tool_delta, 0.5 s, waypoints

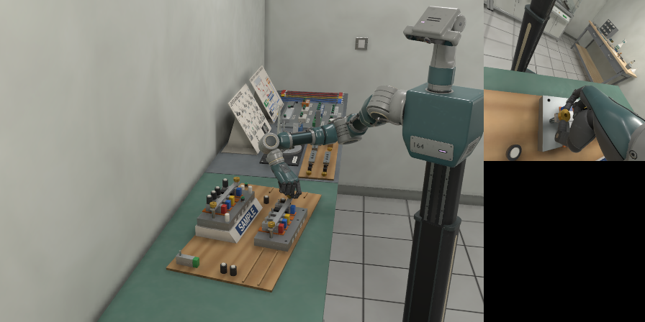R 171 873 1763, -1 100 -2, 63 -1 -78, 10, tips 17 29 106, 18 64 108, 6 45 62, -10 42 56, -22 41 51. Base. Camera 959, 0 38 93, 100 1 0

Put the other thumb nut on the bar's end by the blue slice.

R501499502500500510490t502505498i500493497m500500501r500501500l500501500 B500500500
